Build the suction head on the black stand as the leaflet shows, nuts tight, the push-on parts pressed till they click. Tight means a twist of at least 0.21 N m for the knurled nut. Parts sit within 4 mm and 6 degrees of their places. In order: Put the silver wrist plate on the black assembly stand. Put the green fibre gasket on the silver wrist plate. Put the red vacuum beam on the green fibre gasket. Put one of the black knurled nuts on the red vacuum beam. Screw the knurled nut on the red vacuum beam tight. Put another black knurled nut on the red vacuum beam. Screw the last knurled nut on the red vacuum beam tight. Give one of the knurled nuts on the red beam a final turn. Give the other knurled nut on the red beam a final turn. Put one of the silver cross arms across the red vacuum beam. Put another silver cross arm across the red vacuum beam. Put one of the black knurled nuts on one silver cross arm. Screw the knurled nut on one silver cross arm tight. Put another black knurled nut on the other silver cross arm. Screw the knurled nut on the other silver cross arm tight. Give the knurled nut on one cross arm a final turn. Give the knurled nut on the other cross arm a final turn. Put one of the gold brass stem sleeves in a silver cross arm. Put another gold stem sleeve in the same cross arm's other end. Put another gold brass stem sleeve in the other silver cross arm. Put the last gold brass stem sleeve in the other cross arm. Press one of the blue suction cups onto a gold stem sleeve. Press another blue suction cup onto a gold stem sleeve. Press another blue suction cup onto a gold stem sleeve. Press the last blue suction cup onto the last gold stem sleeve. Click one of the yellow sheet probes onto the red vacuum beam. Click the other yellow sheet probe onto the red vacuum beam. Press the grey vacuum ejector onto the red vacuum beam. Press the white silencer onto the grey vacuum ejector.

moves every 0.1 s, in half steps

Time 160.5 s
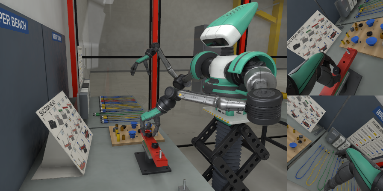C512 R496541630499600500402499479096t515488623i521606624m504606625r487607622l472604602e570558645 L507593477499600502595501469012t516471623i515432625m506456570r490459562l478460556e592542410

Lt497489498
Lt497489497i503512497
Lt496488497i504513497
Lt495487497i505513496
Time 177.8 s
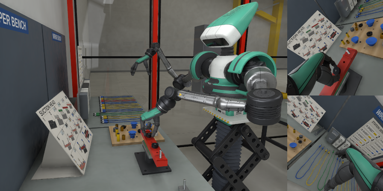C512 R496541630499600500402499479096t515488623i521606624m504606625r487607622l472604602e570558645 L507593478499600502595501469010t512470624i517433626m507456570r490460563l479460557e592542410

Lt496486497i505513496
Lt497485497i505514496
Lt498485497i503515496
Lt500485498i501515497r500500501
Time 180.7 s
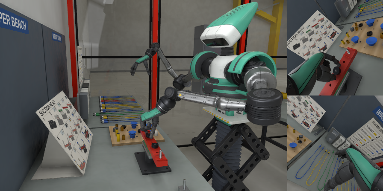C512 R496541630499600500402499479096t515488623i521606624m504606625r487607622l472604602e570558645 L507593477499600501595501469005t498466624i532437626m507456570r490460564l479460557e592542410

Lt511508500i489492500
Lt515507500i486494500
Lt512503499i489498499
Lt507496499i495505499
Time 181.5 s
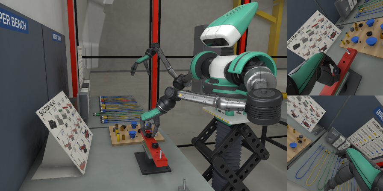C512 R496541630499600500402499479096t515488623i521606624m504606625r487607622l472604602e570558645 L507593478499600502595501469011t514470624i515433625m507456570r490460564l479460557e592542410

Lt497488497i503513497
Lt496487497i504513497
Lt496486497i505514496
Lt497485497i505514496
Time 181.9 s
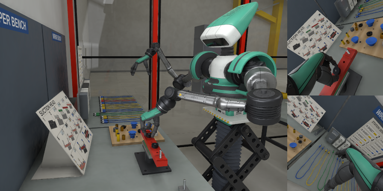C512 R496541630499600500402499479096t515488623i521606624m504606625r487607622l472604602e570558645 L507593478499600502595501469009t508469624i522434626m507456570r490460564l479460557e592542410

Lt498485497i503515496
Lt499484498i501515497
Li499515496
Lt496498500i503503500
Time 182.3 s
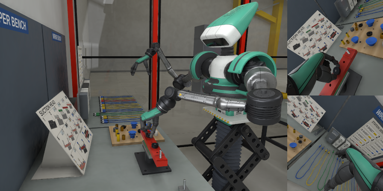C512 R496541630499600500402499479096t515488623i521606624m504606625r487607622l472604602e570558645 L507593478499600501595501469002t501465624i529438626m507456570r490460564l479460557e592542410

Lt495502500i504499500
Lt497503500i503498500
Lt502505500i499495500
Lt509508500i492493500
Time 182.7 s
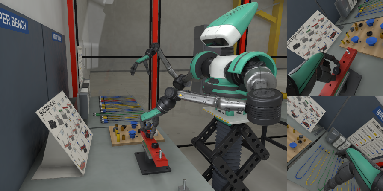C512 R496541630499600500402499479096t515488623i521606624m504606625r487607622l472604602e570558645 L507593477499600501595501469008t500468624i530434626m507456570r490460564l479460557e592542410

Lt514508500i486493500
Lt514506500i487496500
Lt508499499i492502499
Lt504491498i498509498
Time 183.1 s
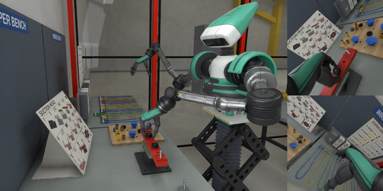C512 R496541630499600500402499479096t515488623i521606624m504606625r487607622l472604602e570558645 L507593477499600502595501469015t515473624i516431625m507456570r490460564l479460557e592542410

Lt502486497i501514497
Lt499487497i502514497
Lt498488497
Lt498488497i503513497
Lt497487498i504513497
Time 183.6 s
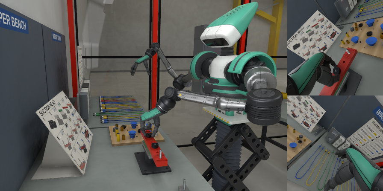C512 R496541630499600500402499479096t515488623i521606624m504606625r487607622l472604602e570558645 L507593478499600502595501469011t514470624i516433625m507456570r490460564l479460557e592542410

Lt496486498i504514497
Lt497485497i504514496
Lt498485497i503515496
Lt499484497i502516496
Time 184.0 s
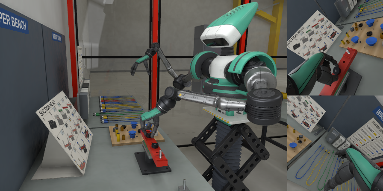C512 R496541630499600500402499479096t515488623i521606624m504606625r487607622l472604602e570558645 L507593478499600501595501469008t507468624i524434626m507456570r490460564l479460557e592542410

Lt501485498
Lt496497500i502504500
Lt495500500i503500500
Lt495502500i504499500
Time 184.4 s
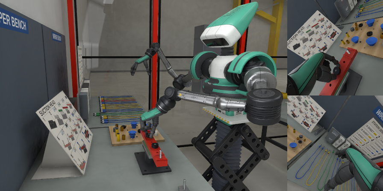C512 R496541630499600500402499479096t515488623i521606624m504606625r487607622l472604602e570558645 L507593477499600501595501469003t500465624i530438626m507456570r490460564l479460557e592542410

Lt499504500i501497500
Lt506507500i494494500
Lt513508500i488492500
Lt515507499i486494499
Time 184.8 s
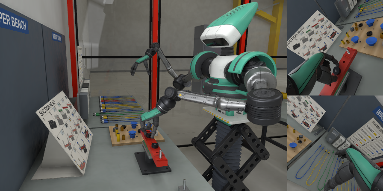C512 R496541630499600500402499479096t515488623i521606624m504606625r487607622l472604602e570558645 L507593477499600502595501469013t505472625i525431626m507456570r490460564l479460557e592542410

Lt511502499i490499499
Lt505494499i495507499
Lt502488498i500513498
Lt501486498i501514498
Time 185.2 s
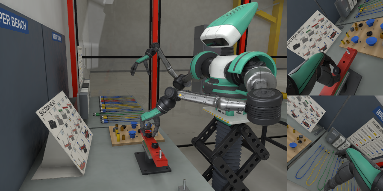C512 R496541630499600500402499479096t515488623i521606624m504606625r487607622l472604602e570558645 L507593477499600502595501469012t515471624i515432625m507456570r490460564l479460557e592542410

Lt498488497i502513497
Li503513497
Lt497488497i504513497
Lt497487497i505513496
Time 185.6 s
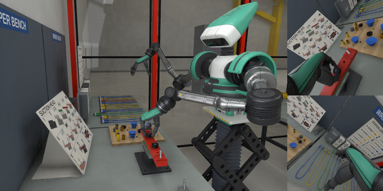C512 R496541630499600500402499479096t515488623i521606624m504606625r487607622l472604602e570558645 L507593477499600502595501469010t513470624i517433626m507456570r490460564l479460557e592542410

Lt496486497i505514496
Lt496485497i504515496
Lt496484497i502515496
Lt498484498i501515497
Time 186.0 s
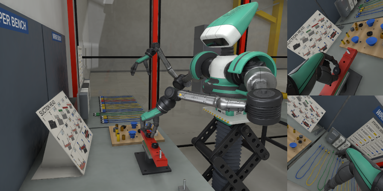C512 R496541630499600500402499479096t515488623i521606624m504606625r487607622l472604602e570558645 L507593477499600501595501469006t506467625i526436626m507456570r490460564l479460557e592542410

L500500500500500500500
Lt493498499i503502499
Lt492500499i504499499
Lt494502499i502498499
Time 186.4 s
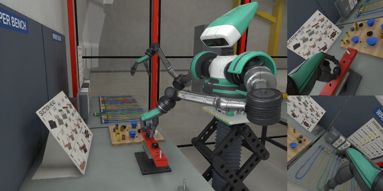C512 R496541630499600500402499479096t515488623i521606624m504606625r487607622l472604602e570558645 L507593477499600501595501470005t498466624i531437625m507456570r490460564l479460557e592542410

Lt502506500i497495500
Lt510508500i490493500
L500500500t515507500i486493500
Lt513503500i488497500
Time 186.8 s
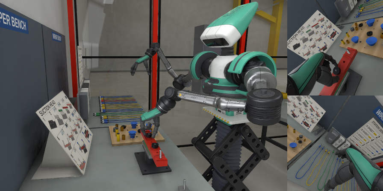C512 R496541630499600500402499479096t515488623i521606624m504606625r487607622l472604602e570558645 L507593477499600501595501469016t510474625i519429625m507456570r490460564l479460557e592542410

Lt508497499i494503500
Lt503490498i499511499
Lt501486497i501514497
Lt498488497i502513497
Lt498488497
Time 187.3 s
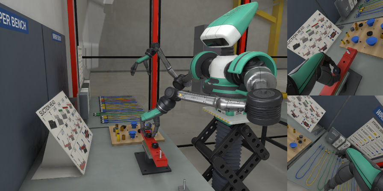C512 R496541630499600500402499479096t515488623i521606624m504606625r487607622l472604602e570558645 L507593477499600501595501469011t515471624i515433625m507456570r490460564l479460557e592542410

Lt497488497i503513497
Lt496487497i504513497
Lt495486497i505514496
Lt494485497i505515496
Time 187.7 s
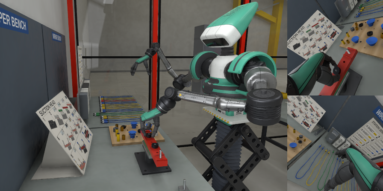C512 R496540630499600500402499479096t515488623i521606624m504606625r487607622l472604602e570558645 L507593477499600501595501470011t513470625i519433626m507456570r490460564l479460557e592542410

Lt495484497i504515496
Lt495483497i502516496
Li501516496
Lt499487498i500511498
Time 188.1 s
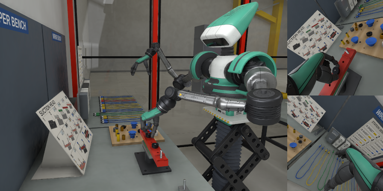C512 R496540630499600500402499479096t515488623i521606624m504606625r487607622l472604602e570558645 L507593478499600502595501470005t507467625i527439625m507456570r490460564l479460557e592542410

Lt496493499i501504499
Lt491498499i504498500
Lt490500498i503496500
Lt498503498i499494500
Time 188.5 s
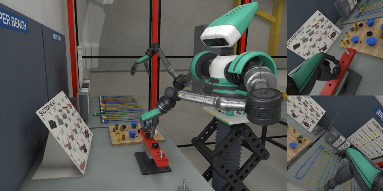C512 R496541630499600500402499479096t515488623i521606624m504606625r487607622l472604602e570558645 L507593478499600501595501470004t499466625i532438625m507456570r490460564l479460557e592542410

Lt508508499i492492500
Lt514508500i486493500
Lt514506500i487496500
Lt499499500i500501500m500500501
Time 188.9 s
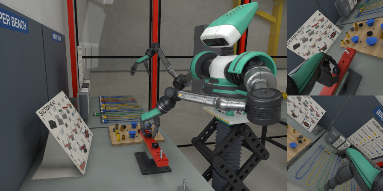C512 R496541630499600500402499479096t515488623i521606624m504606625r487607622l472604602e570558645 L507593477499600501595501469017t512474624i518429626m507456570r490460564l479460557e592542410

Lt502502500i497501500m500500504r500500502l500500502
Lt503502500l500501503
L500498500i497500500r500500502
L502488501i499500500
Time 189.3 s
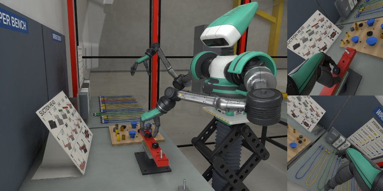C512 R496541630499600500402499479096t515488623i521606624m504606625r487607622l472604602e570558645 L507593477499600501595501469018t514476624i516430626m507456574r490460566l479461559e592542410

L502476501
L501472498
L501476498
L500484500
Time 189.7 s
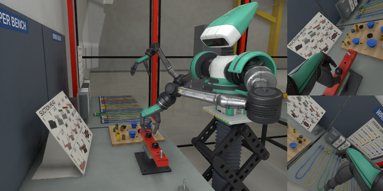C512 R496541630499600500402499479096t515488623i521606624m504606625r487607622l472604602e570558645 L507589477499600501595501469019t515476624i515430626m507456574r490460566l479461560e592541410

hold
hold
hold
Lt500501500i500498500m499500501
Lt500509502i501490502m499499509
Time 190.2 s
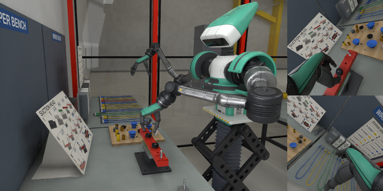C512 R496541630499600500402499479096t515488623i521606624m504606625r487607622l472604602e570558645 L507587477499600501595501469019t515477624i515429626m506456574r490460566l479461560e592541410

Lt500518502i501481502m498489533
Lt500527500i505477501m498459547
Lt501522498i506482498m500447538
Lt500516497i506486497m502458515
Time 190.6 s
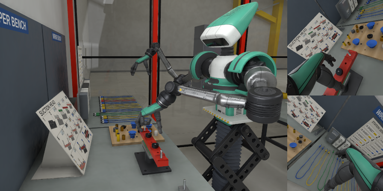C512 R496541630499600500402499479096t515488623i521606624m504606625r487607622l472604602e570558645 L507587477499600501595501469083t515505625i521402626m505411626r490460566l479461560e592541410

Lt500509498i504491498m502480502
Li502494498m501487499
hold
hold
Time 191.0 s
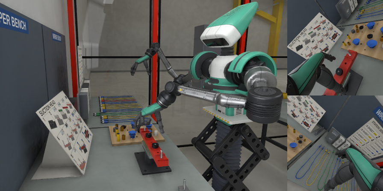C512 R496541630499600500402499479096t515488623i521606624m504606625r487607622l472604602e570558645 L507587477499600501595501469096t515512623i524398625m506394625r490460566l479461560e592541410

L501498496t500494501i500504500m500508500
L503498490t500488501i500509500m500512500
L504496485500498500500t500485501i500508499m500512500
L505496481500496500500t500488500m500512500
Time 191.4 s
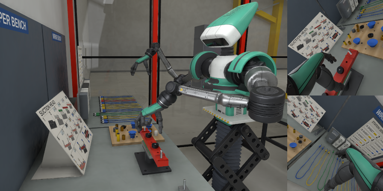C512 R496541630499600500402499479096t515488623i521606624m504606625r487607622l472604602e570558645 L507587475499600501595501470075t515498625i523408626m506407625r490460566l479461560e593540409

L503494477500494500500t500488500i500506499m500512500
L504494473500494500500t500487500i500511500m500512500
L507494469498494499500t500488500i500512500m500512500
L508494465498494499500t500497500i500512500m500505500
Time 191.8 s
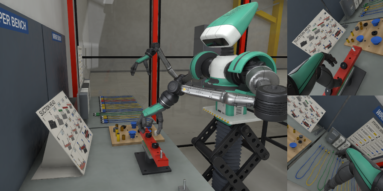C512 R496541630499600500402499479096t515488623i521606624m504606625r487607622l472604602e570558645 L508586470500600501597501474050t515485625i523419625m506421625r490460566l479461560e597539407

L508494462500494500500t500498500i500505500m500505500
L508496462500492500500t500498500i500504500
L509496464500492500500t500501500i500501500m500501500
L508496462498492499500t500494499i500505499m500503499r500500499l500500499
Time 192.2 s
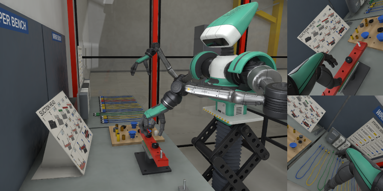C512 R496541630499600500402499479096t515488623i521606624m504606625r487607622l472604602e570558645 L510585461499600501598501480043t515483625i523425625m506425625r490460566l479461560e603537406

L508498462498494499500t500498500i500501500m500501500r499500500l500501500
L508500465498494499500t500495500i500502500m500503500r500500499l500500499
L508504468500494500500t500501500i500498500m500499500r500500501l500500501
L507506472500494500500
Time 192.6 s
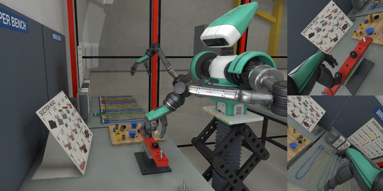C512 R496541630499600500402499479096t515488623i521606624m504606625r487607622l472604602e570558645 L512585454500600500599500484038t515479624i523427625m506427625r490460566l479461560e607535404

L505506478m500498500
L503508484500496500500
L502510488l500500499
L501510493r500500499
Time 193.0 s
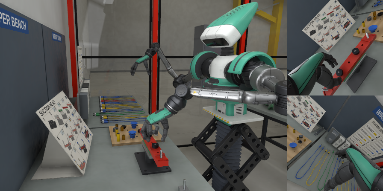C512 R496541630499600500402499479096t515488623i521606624m504606625r487607622l472604602e570558645 L512587451500600500599500486040t515481624i523426625m506426625r490460567l478461560e610534404

hold
L500502500
hold
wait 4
L500510500
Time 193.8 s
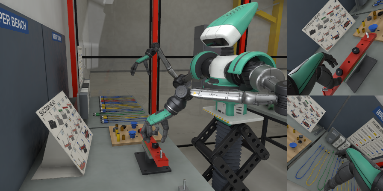C512 R496541630499600500402499479096t515488623i521606624m504606625r487607622l472604602e570558645 L512588451500600500599500486040t515481624i523426625m506426625r490460566l478461559e610534404

L500520500
L500524500
L500520500
L500514500
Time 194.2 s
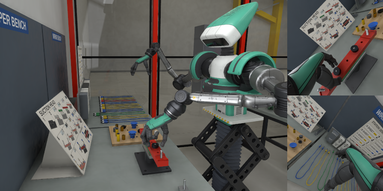C512 R496541630499600500402499479096t515488623i521606624m504606625r487607622l472604602e570558645 L512592451500600500599500486040t515481624i523426625m506426625r490460566l478461559e610536404

hold
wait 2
Lt500495500i500504500m500505500
Lt500489500i500510500m500511500
Lt500489500i500511500m500512500
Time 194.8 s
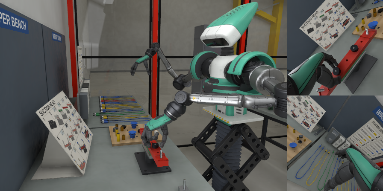C512 R496541630499600500402499479096t515488623i521606624m504606625r487607622l472604602e570558645 L512593451500600500599500486035t515478624i523428625m506429625r490460566l478461559e609536404

Lt500491500i500510500m500505500
Lt500501500i500499500m500501499
Lt501489496i499503498m500506497r500500499l501500499
Lt502478492i498509496m500511495r500500497l501500497
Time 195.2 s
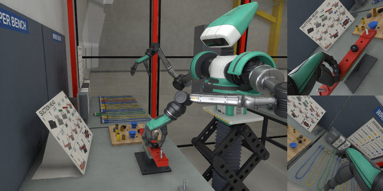C512 R496541630499600500402499479096t515488623i521606624m504606625r487607622l472604602e570558645 L512593451500600500599500486022t515471624i523434625m506435625r490460565l479461559e609536404

Lt502479493
Li499510497m499511496r500500497l501500497
Lt502479493r500500497
Lm500511496l501499498
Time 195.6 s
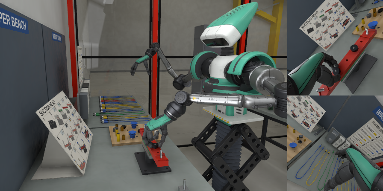C512 R496541630499600500402499479096t515488623i521606624m504606625r487607622l472604602e570558645 L512593451500600500599500486020t515470624i524435624m506436625r490460561l479461555e610536404

Lr500500497l500500498
Ll500500498
Lt502478493r500499497l500500498
hold
L500496500t502477492i498511497m499512495l500499499
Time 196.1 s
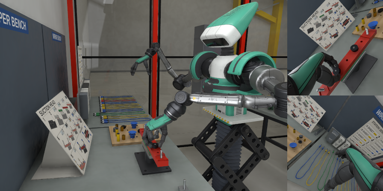C512 R496540630499600500402499479096t515488623i521606624m504606625r487607622l472604602e570558645 L512593451500600500599500486020t515470624i524435625m506435625r490459558l479460552e610536404

hold
Lt502476491r500499499l500499499
Ll500499499
Lm500512495r499499499
L500498500497502500500r499499499l500499500
L500498500498516499500
L500498500500530500500
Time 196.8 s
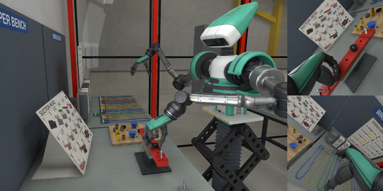C512 R496540630499600500402499479096t515488623i521606624m504606625r487607622l472604602e570558645 L512593451500600499599500484020t515470624i524435625m505436625r490458556l478458551e609536404

L500498500500536500500
L500498500500538500500
L500498503500540500500t499475491i498513496m500512495r500499500
L500496503500540500500t498473489i498514495m500513494
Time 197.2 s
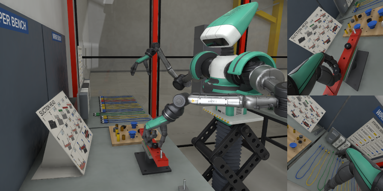C512 R496540630499600500402499479096t515488623i521606624m504606625r487607622l472604602e570558645 L512593450500600499591500460019t519470624i524435625m505436625r490458556l478458551e609535404

L500496503500538500500t497473489
L500498503501538498500t496473489e486498501
L500496503501540498500t495473489
L502496501500540500500
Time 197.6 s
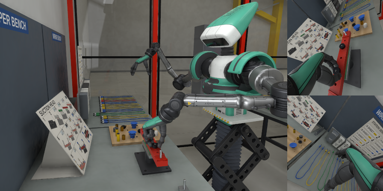C512 R495540630499600500402499479096t515488623i521606624m504606625r487607622l472604602e570558645 L512593451501600500574499433018t520469624i523436625m505437625r490457556l478458551e606536405

L502496501500540500500
L502496501500536500500
L502496501500524500500t493474489
hold
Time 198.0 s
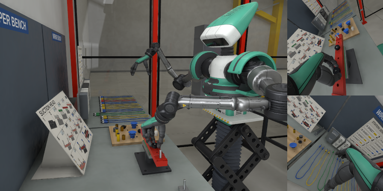C512 R495541630499600500402499479096t515488623i521606624m504606625r487607622l472604602e570558645 L512593451500600500557500418018t520469624i523436625m505437624r490457556l478458551e603537406

hold
Lt491474489m501513495
L502496501500502500500
L502496501500512500500
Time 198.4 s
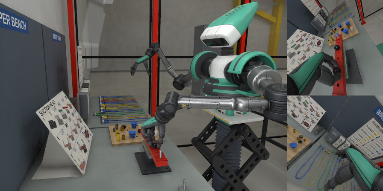C512 R495541630499600500402499479096t515488623i521606624m504606625r487607622l472604602e570558645 L512593451500600500556500417018t520469624i523436625m505437625r490457556l478458551e603537406

L502498501500522500500
L502498501500528500500t490474489i499513496
L502496501500530500500
L502496501498530499500
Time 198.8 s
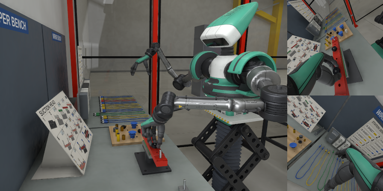C512 R495541630499600500402499479096t515488623i521606624m504606625r487607622l472604602e570558645 L512593451500600500541500409018t520469624i524436625m505437625r490457556l478458551e600539407

L500498500498526499500t488474489i498512496
L500496500500518500500
hold
hold
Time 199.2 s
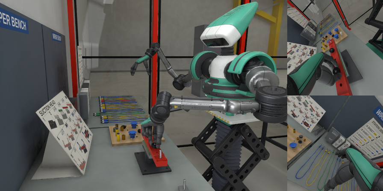C512 R496541630499600500402499479096t515488623i521606624m504606625r487607622l472604602e570558645 L512593451500600500530500405018t520469624i523436625m505437625r490457556l478458551e597540408

Lt487474488
hold
hold
L501496498
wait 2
Lt495487496i499506498m501507497
Lt501500500i500501500m500501500
Lt500501500i500499500m500499500
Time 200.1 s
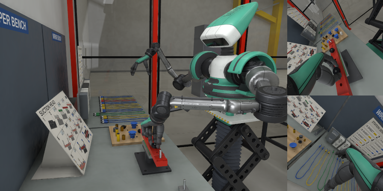C512 R495541630499600500402499479096t515488623i521606624m504606625r487607622l472604602e570558645 L512593451500600500530500405019t521470624i523435625m505436625r490457556l478458551e597540408

Lt498501500i500499500m500498500
Lt498502500i500498500m500498500
Lt498502500i500498500m500498500
Lt497506500i500495500m500494499r500501502l501502502
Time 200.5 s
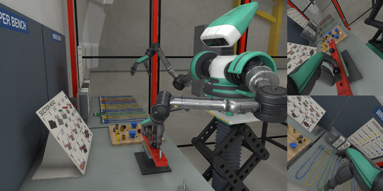C512 R496540630499600500402499479096t515488623i521606624m504606625r487607622l472604602e570558645 L512592451500600500530500404025t520472624i523432625m505433626r490457556l478458551e597540408

Lt496505500m501494499r501503504l500501503
Li500498500m501497500r500502506l500502506
Lr500501504
Lt499501500l500500503
